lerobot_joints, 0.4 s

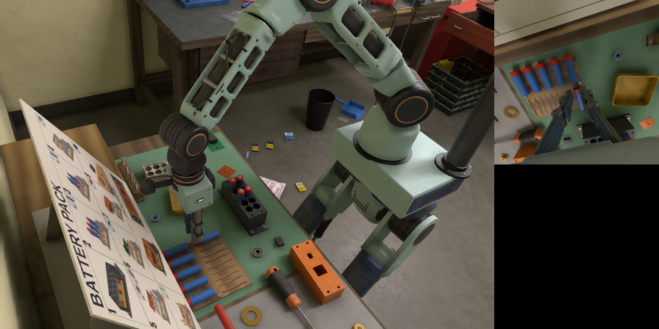R joints 27 45 30 96 -27 51 -165, 530 -48 61, -8 1 -100, -1 -100 -1, 20. Torso joints 371. Base. Camera 790 469 795, -44 -60 -67, -85 51 11
{"j1.pos": 26.7, "j2.pos": 45.1, "j3.pos": 29.5, "j4.pos": 96.1, "j5.pos": -26.6, "j6.pos": 50.9, "j7.pos": -165.4, "grip.pos": 15, "t1.pos": 370.6, "forward.pos": 0.0, "left.pos": 0.0, "turn_left.pos": 0.0}

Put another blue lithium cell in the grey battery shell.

{"j1.pos": 26.0, "j2.pos": 47.0, "j3.pos": 28.6, "j4.pos": 96.2, "j5.pos": -27.6, "j6.pos": 48.9, "j7.pos": -164.7, "grip.pos": 15, "t1.pos": 370.6, "forward.pos": -0.2, "left.pos": 0.1, "turn_left.pos": 0.0}
